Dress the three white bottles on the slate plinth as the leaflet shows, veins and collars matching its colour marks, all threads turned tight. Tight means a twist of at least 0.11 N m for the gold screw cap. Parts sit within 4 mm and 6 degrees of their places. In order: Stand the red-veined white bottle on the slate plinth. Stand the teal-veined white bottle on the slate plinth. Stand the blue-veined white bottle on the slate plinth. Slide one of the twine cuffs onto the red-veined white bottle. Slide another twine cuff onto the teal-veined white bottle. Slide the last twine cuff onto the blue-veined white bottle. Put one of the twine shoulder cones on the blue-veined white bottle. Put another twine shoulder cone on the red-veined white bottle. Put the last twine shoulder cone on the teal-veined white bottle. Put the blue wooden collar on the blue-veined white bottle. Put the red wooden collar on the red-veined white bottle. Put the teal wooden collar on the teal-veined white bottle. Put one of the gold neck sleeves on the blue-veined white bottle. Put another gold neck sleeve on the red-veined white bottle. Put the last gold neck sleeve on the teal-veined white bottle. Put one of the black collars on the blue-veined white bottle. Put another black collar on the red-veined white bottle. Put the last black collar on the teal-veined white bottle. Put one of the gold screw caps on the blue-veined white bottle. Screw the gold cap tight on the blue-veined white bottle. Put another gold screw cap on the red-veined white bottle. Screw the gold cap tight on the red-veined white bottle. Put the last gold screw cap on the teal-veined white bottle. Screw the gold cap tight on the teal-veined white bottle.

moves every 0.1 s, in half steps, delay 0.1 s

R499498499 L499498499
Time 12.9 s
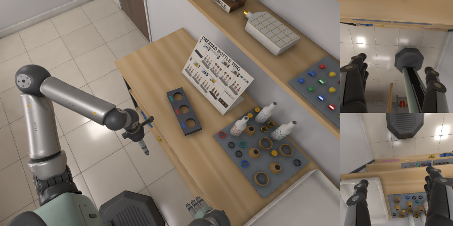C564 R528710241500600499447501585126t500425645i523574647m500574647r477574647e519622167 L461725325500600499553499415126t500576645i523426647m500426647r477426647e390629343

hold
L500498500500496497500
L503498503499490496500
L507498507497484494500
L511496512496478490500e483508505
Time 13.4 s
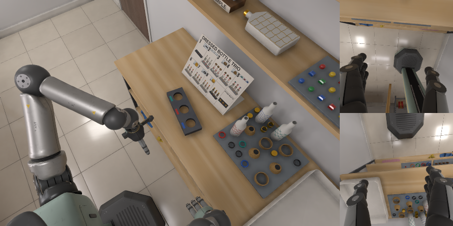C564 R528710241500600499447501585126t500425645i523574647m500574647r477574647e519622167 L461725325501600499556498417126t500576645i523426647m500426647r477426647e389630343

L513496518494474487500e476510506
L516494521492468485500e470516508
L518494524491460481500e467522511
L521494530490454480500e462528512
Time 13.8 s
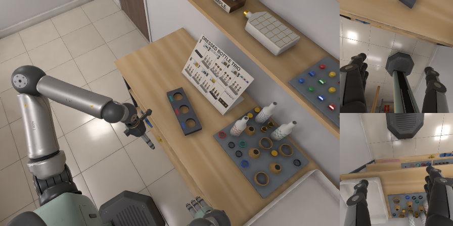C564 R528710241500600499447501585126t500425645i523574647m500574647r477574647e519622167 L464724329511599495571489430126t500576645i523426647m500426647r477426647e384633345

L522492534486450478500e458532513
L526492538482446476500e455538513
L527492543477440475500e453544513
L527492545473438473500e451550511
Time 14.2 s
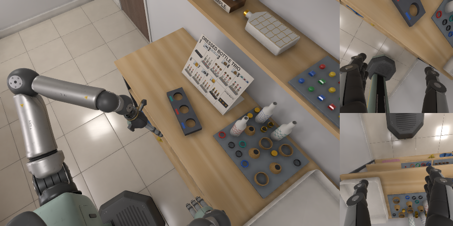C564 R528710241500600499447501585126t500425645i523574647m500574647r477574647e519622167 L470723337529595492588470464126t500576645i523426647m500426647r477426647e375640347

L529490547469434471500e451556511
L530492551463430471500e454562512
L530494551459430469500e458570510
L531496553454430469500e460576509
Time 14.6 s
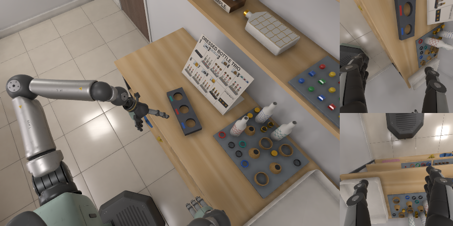C564 R528710242500600499447501585126t500425645i523574647m500574647r477574647e519622167 L477721348552585491584450519126t500576645i523426647m500426647r477426647e364652350

L532498554445428469500e467582508
L532500554441428467500e473590506
L533506551437430468500e477592504
R499500496 L534510547431434468500e490596504
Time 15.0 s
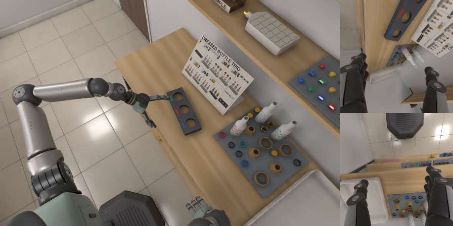C564 R528710242500600499447501585126t500425645i523574647m500574647r477574647e519622167 L485720361575566495545454577126t500576645i523426647m500426647r477426647e356671351

Re500502503 L539514543425436467500e500596500
L542520538421440466500e509600498
L548520530420444464500e517600495
L551526521416448465500e529600493
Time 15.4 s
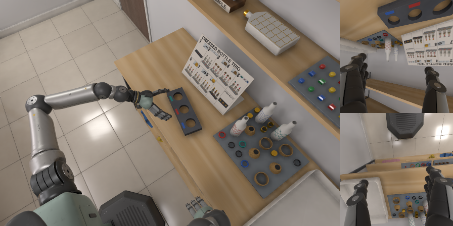C564 R528710241500600499447501585126t500425645i523574647m500574647r477574647e519622167 L494723372589545504494502600126t500576645i523426647m500426647r477426647e356692351

L557526510414454467500e540598491
L562530504411458467500e549594489
L564534499411462467500e555588486
L570538494410464468500e563584484
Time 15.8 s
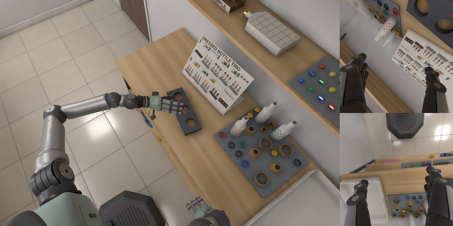C564 R528710242500600499447501585126t500425645i523574647m500574647r477574647e519622167 L506729376595527514471566569126t500576645i523426647m500426647r477426647e363712349

L570534486414470470500e568574480
L574532474415474471500e571566477
L576532465415476471500e575562476
L579528456419478473500e578554476
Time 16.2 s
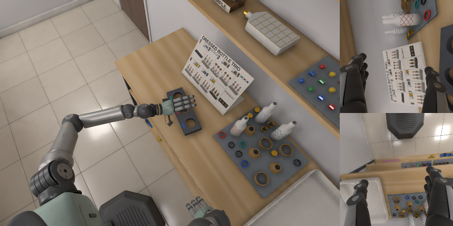C564 R528710242500600499447501585126t500425645i523574647m500574647r477574647e519622167 L522738374596517522482598505126t500576645i523426647m500426647r477426647e378729345

L579524448424482474500e579546475
L574516442429486475500e577538472
L572514436431488476500e575532470
L570510432435488478500e575526470
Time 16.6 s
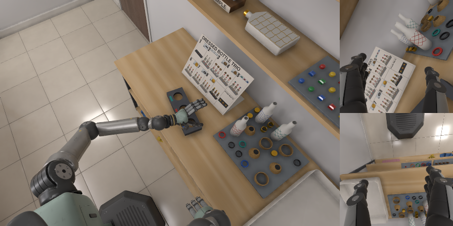C564 R528710241500600499447501585126t500425645i523574647m500574647r477574647e519622167 L540743364595512527504585447126t500576645i523426647m500426647r477426647e394739340

L566504433442490480500e573520470
L562502431447492483500e568514471
L556498431448494484500e564510472
L548496436455496486500e557508473
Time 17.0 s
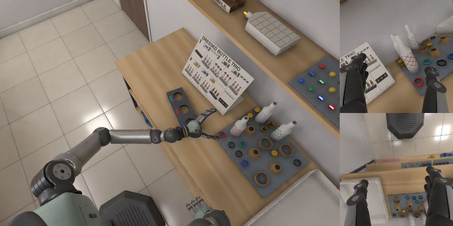C564 R528710241500600499447501585126t500425645i523574647m500574647r477574647e519622167 L555745350595510529521550416126t500576645i523426647m500426647r477426647e410743334

L543494440460496488500e551504476
L539492444465496488500e548502479
L530492452471498488500e539500481
L524490457475498490500e532500482
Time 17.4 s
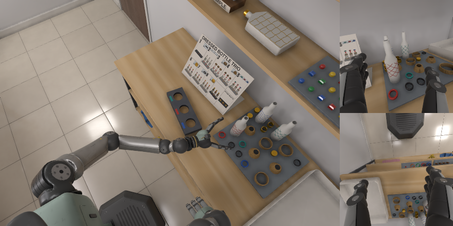C564 R528710241500600499447501585126t500425645i523574647m500574647r477574647e519622167 L565745337595510530527520406126t500576645i523426647m500426647r477426647e421745329

L519492464479498495500e529498485
L516494473483500496500e523498487
L509494484492500497500e515498492
L502496490496500498500e510500496
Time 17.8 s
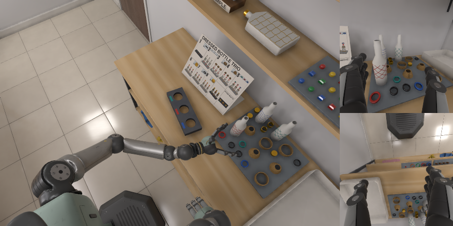C564 R528710241500600499447501585126t500425645i523574647m500574647r477574647e519622167 L570743329595509529529502404126t500576645i523426647m500426647r477426647e426745325

L499498496e506500497
Le504500499
hold
hold
hold
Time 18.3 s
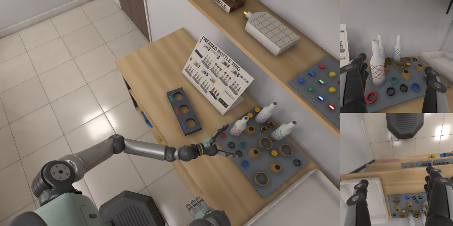C564 R528710241500600499447501585126t500425645i523574647m500574647r477574647e519622167 L571743328595509529529500404126t500576645i523426647m500426647r477426647e427745325

hold
L496496498
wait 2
L497500503499498501500
L493510517495496510500t500496500i500504500m500504500r500504500
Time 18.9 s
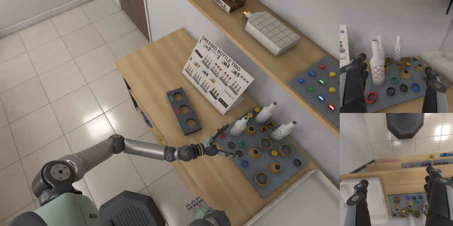C564 R528710241500600499447501585126t500425645i523574647m500574647r477574647e519622167 L571743328595509529529500404126t500576645i523426647m500426647r477426647e427745325

L488522535493494519500t500493500i500507500m500507500r500507500
L484534554493494522500t500490500i500510500m500510500r500510500
L482546567492492524500t500489500i500511500m500511500r500511500e495486518
L497544559492494521500t500490500i500511500m500511500r500511500
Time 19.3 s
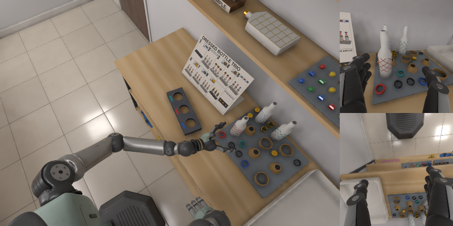C564 R528710241500600499447501585126t500425645i523574647m500574647r477574647e519622167 L568750337592524532533500406115t500568645i523435647m500435647r477435647e426744327

L516530542495496515500t500492500i500511500m500511500r500511500
L527520527498498510500t500494500i500511500m500511500r500511500
L528512513498498504500t500494500i500511500m500511500r500511500
L515504505t500494500i500504500m500504500r500504500
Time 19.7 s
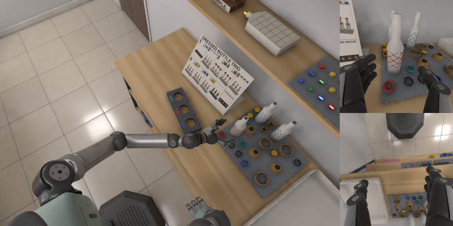C564 R528710241500600499447501585126t500425645i523574647m500574647r477574647e519622167 L572757346588534534536500407093t500559646i523448647m500448647r477448647e430741328

L503498500t500492499i500504500m500504500r500504500
Lt500491499
Lt500497500i500504500m500504500r500504500
Lt500502500i500501500m500501500r500501500
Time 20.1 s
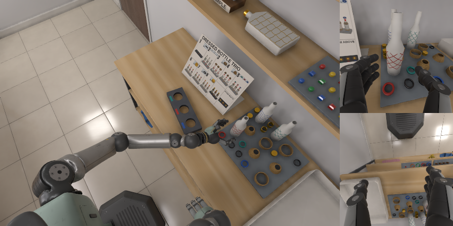C564 R528710241500600499447501585126t500425645i523574647m500574647r477574647e519622167 L573757346588534534537499407080t500551645i523453647m500453647r477453647e432740327

Lt500499500i500501500m500501500r500501500
L501498501i500501500m500501500r500501500
L513502512t500487500i500506500m500506500r500506500
L528506523t500498500i500500499m500500499r500500499
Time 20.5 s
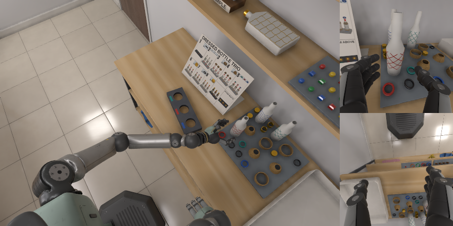C564 R528710241500600499447501585126t500425645i523574647m500574647r477574647e519622167 L574757347588534534537499407078t500550645i523454647m500454647r477454647e432740327

L543510524t500499500i500499500m500499500r500499500e549474489
L547514520
L546512515
L538512512t500499500i500502500m500502500r500502500
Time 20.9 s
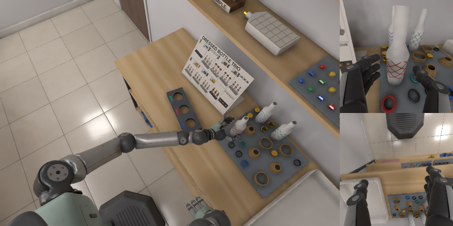C564 R528710241500600499447501585126t500425645i523574647m500574647r477574647e519622167 L584760352588534534536500407075t500547645i523455647m500455647r477455647e441736324

L529508509t500496500i500506500m500506500r500506500
L519504507t500492500i500509500m500509500r500509500
L508500503t500489500i500511500m500511500r500511500
Lt500489500i500511500m500511500r500511500
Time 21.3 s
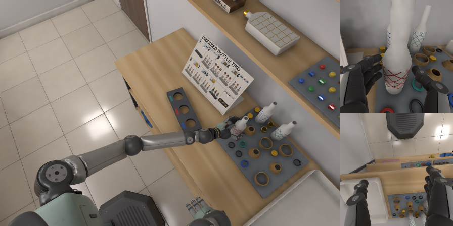C564 R528710241500600499447501585126t500425645i523574647m500574647r477574647e519622167 L590762354588534534537500407065t500543645i523460647m500460647r477460647e450731319

L497498500t500490500i500505500m500505500r500505500
Lt500499500i500505500m500499500r500505500
Lt500492498i500504499m500504499r500504499
L499494499t500482496i500509498m500510498r500509498
L497470500t500475493i500512497m500514497r500512497
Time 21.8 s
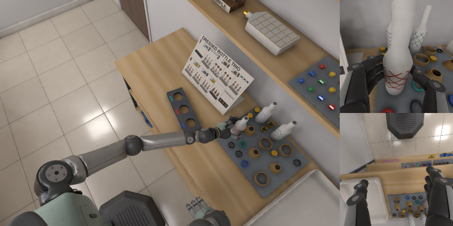C564 R528710241500600499447501585126t500425645i523574647m500574647r477574647e519622167 L590762355588534534537500407055t500538645i523467647m500465647r477466647e450731319

L496442498500502500500r500512497
L490422504t500475493i500513497m500514497r500514497e491482526
L478418509500500500500e485484532
L452420524e461494543
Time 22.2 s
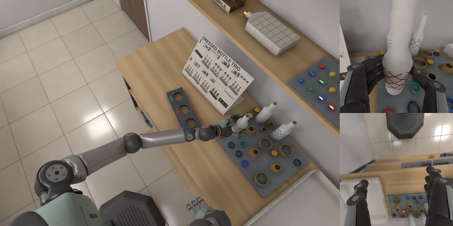C564 R528710241500600499447501585126t500425645i523574647m500574647r477574647e519622167 L590753355588534534536500407052t500536645i523468646m500466646r477467646e449729323

L423430540e438506553
L401446554e419512556
L392462556e412512552
L386472559e405508547
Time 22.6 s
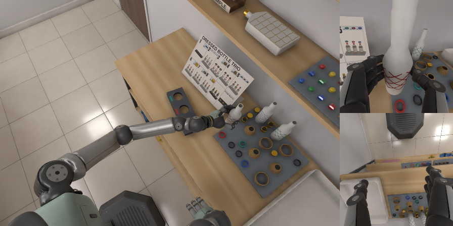C564 R528710241500600499447501585126t500425645i523574647m500574647r477574647e519622167 L575738362588534534536500407052t500536645i523468646m500466646r477467646e435731334

L389480556e404504540
L388488557e402500534
L386496556e398496530
L386506556e395490527
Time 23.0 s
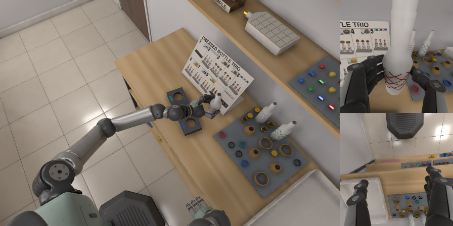C564 R528710241500600499447501585126t500425645i523574647m500574647r477574647e519622167 L551734374588534534536500407052t500536645i523468646m500466646r477467646e413732343

L385514557e393486521
L392526551e397484511
L401538545e405484505
L427552533e432494496
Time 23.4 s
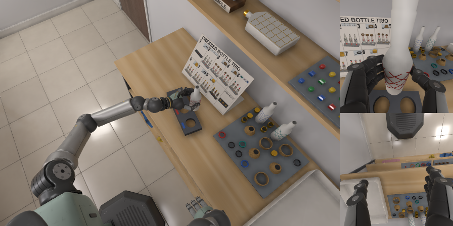C564 R528710241500600499447501585126t500425645i523574647m500574647r477574647e519622167 L526737386588534533536499407052t500536645i523468646m500466646r477467646e389729347

L456560520501498499500e461506489
L481556509
L494542500500500500500
L497520497
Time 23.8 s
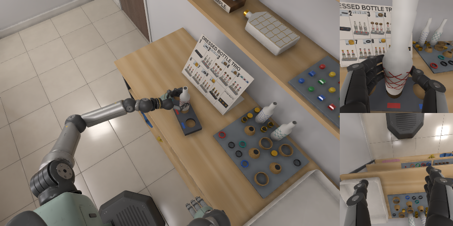C564 R528710242500600499447501585126t500425645i523574647m500574647r477574647e519622167 L515750392588533534536500407052t500536645i523468646m500466646r477467646e378729345

hold
hold
hold
hold
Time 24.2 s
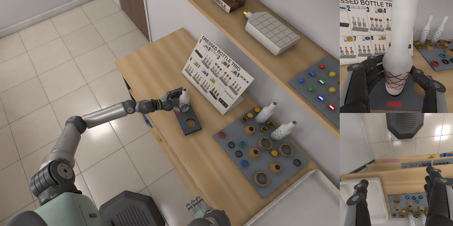C564 R528710241500600499447501585126t500425645i523574647m500574647r477574647e519622167 L515753392588534534536500407052t500536645i523468646m500466646r477467646e378730345

L500496497
L502496496
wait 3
L500498497501500501500
L503500495501500504500
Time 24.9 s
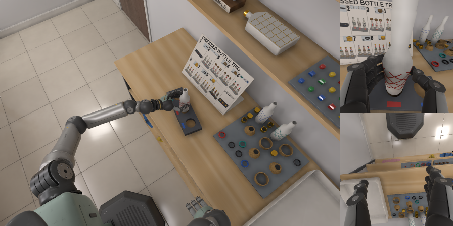C564 R528710242500600499447501585126t500425645i523574647m500574647r477574647e519622167 L515753391588534534536500407052t500536645i523468646m500466646r477467646e379730345

L506502495500500506500
L503506497
L500510497500500503500
L497510497
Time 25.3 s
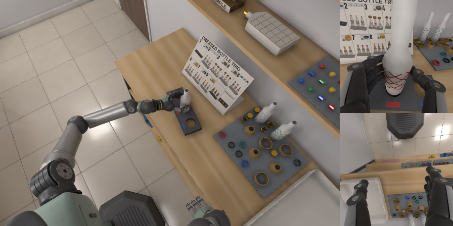C564 R528710241500600499447501585126t500425645i523574647m500574647r477574647e519622167 L516754391587536534536501407052t500536645i523468646m500466646r477467646e380730345

L497506497
L497508497
L500508497
L500508497
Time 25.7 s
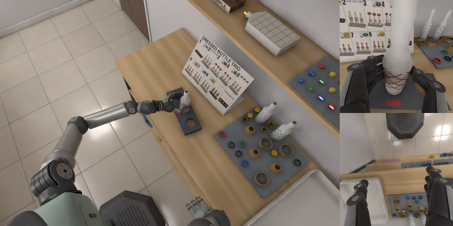C564 R528710242500600499447501585126t500425645i523574647m500574647r477574647e519622167 L516757391587537534536501407052t500536645i523468646m500466646r477467646e380731344

L500508497
L497508497
L497506497
L500508497
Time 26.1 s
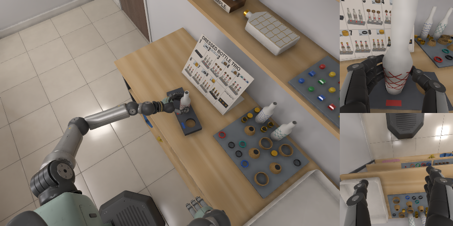C564 R528710242500600499447501585126t500425645i523574647m500574647r477574647e519622167 L516759391587537534536501407052t500536645i523468646m500466646r477467646e381732344

L500508497
L499506496
L500496497
hold
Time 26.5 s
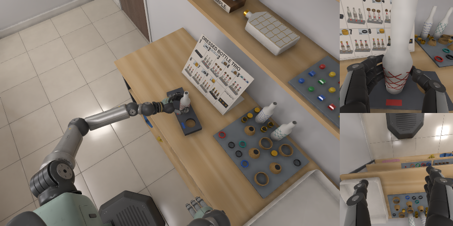C564 R528710241500600499447501585126t500425645i523574647m500574647r477574647e519622167 L516760391587536534536501407052t500536645i523468646m500466646r477467646e381733343

hold
hold
hold
hold
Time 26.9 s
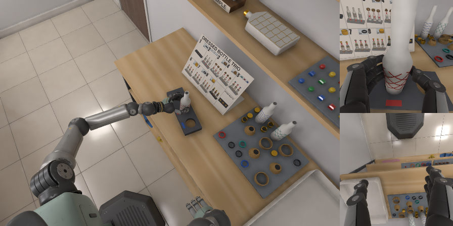C564 R528710242500600499447501585126t500425645i523574647m500574647r477574647e519622167 L516760391587537534536501407052t500536645i523468646m500466646r477467646e381733344

L497498497t500485497i500508499m500508499r500509499
Lt500497500i500501500m500501500r500501500
Lt500501500i500499500m500499500r500499500
hold
L500498497t500501500i500499500m500499500r500499500
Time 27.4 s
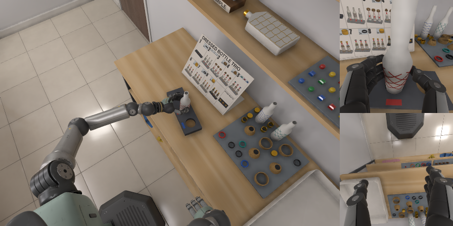C564 R528710241500600499447501585126t500425645i523574647m500574647r477574647e519622167 L516760391587537534536501407055t500538645i523466647m500465647r477466647e381733343

Lr500499500
Lt500504500i500496500m500496500r500496500
Lt500507500i500491500m500493500r500492500
Lt500506500i500492500r500494500
Lt500503500i500495500m500497500
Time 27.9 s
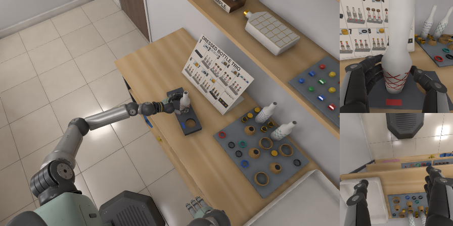C564 R528710241500600499447501585126t500425645i523574647m500574647r477574647e519622167 L516760391587537534536501407061t500540645i523463647m500461647r477462647e381733343

Lt500501500i500499500
hold
L490494495
L470490487
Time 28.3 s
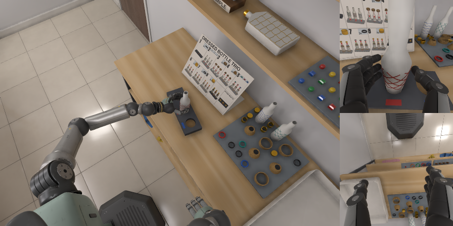C564 R528710241500600499447501585126t500425645i523574647m500574647r477574647e519622167 L516760391587537534536501407068t500543645i523458647m500458647r477459647e381733343

L447486480
L429482472
L425480467e425456503
L435482464e433452503
